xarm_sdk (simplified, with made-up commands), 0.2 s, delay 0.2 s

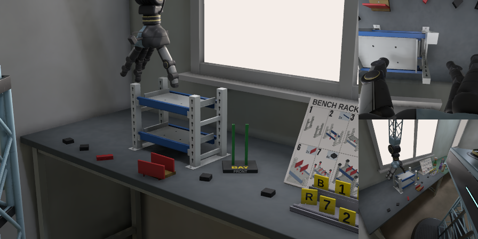R 572 -365 231, -2 -4 -100, 57 82 -4, 151, tips 0 -88 176, 30 124 157, 0 86 178, -30 121 160. Camera -1200 -755 604, 95 17 -27, 17 -99 -1
arm.set_servo_cartesian([572.1, -365.0, 231.4, -177.7, 0.5, 145.2])
arm.set_gripper_position(842)
arm.move_thumb(0.0, -88.4, 176.4)
arm.move_index(30.3, 123.8, 157.5)
arm.move_middle(0.0, 85.8, 178.4)
arm.move_ring(-30.3, 121.3, 160.0)

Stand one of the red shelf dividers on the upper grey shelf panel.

arm.set_servo_cartesian([529.8, -362.9, 244.7, -179.4, 6.6, 125.7])
arm.set_gripper_position(678)
arm.move_thumb(0.0, -74.4, 175.5)
arm.move_index(30.3, 124.4, 156.9)
arm.move_middle(0.0, 69.0, 177.4)
arm.move_ring(-30.3, 124.3, 156.6)
